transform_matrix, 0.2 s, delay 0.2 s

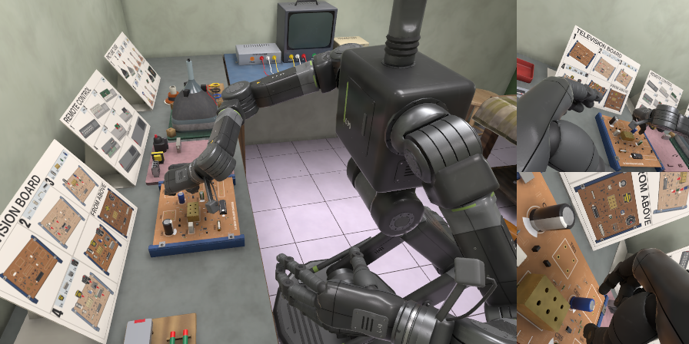R 525 -93 75, 0 -60 -80, 100 0 1, 24, tips 15 20 124, 15 74 126, 6 44 74, -10 40 64, -22 40 58. L 277 352 281, 9 -96 -27, -99 -8 -7, 96, tips 15 12 123, 21 -106 124, 4 -106 125, -13 -107 122, -28 -104 102. Base. Camera 414 658 685, -11 -79 -60, -99 15 -1
right matrix: 0.007 1.000 0.004 0.525 0.801 -0.003 -0.598 -0.093 -0.598 0.008 -0.801 0.075; gripper: 0.024; thumb: 0.015 0.020 0.124; index: 0.015 0.074 0.126; middle: 0.006 0.044 0.074; ring: -0.010 0.040 0.064; little: -0.022 0.040 0.058
left matrix: -0.047 -0.995 0.093 0.277 -0.270 -0.077 -0.960 0.352 0.962 -0.070 -0.265 0.281; gripper: 0.096; thumb: 0.015 0.012 0.123; index: 0.021 -0.106 0.124; middle: 0.004 -0.106 0.125; ring: -0.013 -0.107 0.122; little: -0.028 -0.104 0.102
base: 0.000 0.000 0.000

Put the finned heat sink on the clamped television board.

right matrix: 0.007 1.000 0.003 0.576 0.779 -0.003 -0.627 -0.186 -0.627 0.007 -0.779 0.077; thumb: 0.015 0.019 0.124; ring: -0.010 0.041 0.066; little: -0.021 0.040 0.059
left matrix: -0.047 -0.995 0.093 0.277 -0.272 -0.077 -0.959 0.351 0.961 -0.071 -0.267 0.281
